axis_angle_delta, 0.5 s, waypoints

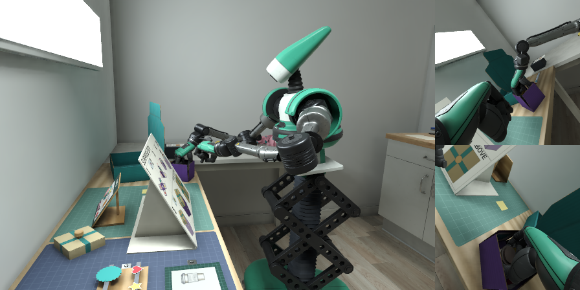R 548 -142 43, 6 -6 -100, 86 52 2, 19, tips 15 23 124, 15 70 125, 6 45 63, -10 43 56, -22 42 51. L 455 11 131, 38 -43 -82, -54 61 -58, 0, tips 21 -44 81, 17 -48 125, 6 -44 74, -10 -40 66, -22 -38 60. Base. Camera 469 1225 454, -6 -98 -20, -100 6 2

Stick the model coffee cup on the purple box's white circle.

right position: 0.0 0.0 -0.4; rotation: -0.47 0.88 -0.01 0.7; gripper: 0.4; thumb: 0.3 1.6 -0.3; index: 0.2 -1.5 -0.4; middle: 0.0 0.0 0.0; ring: 0.0 -0.1 0.0; little: 0.1 0.0 0.1
left position: 0.1 0.1 0.0; thumb: 0.0 0.0 0.2; index: -0.1 -0.3 0.1; middle: 0.0 0.0 0.0; ring: 0.0 0.0 0.0; little: 0.0 0.0 0.1
base: 0.0 0.0 0.0
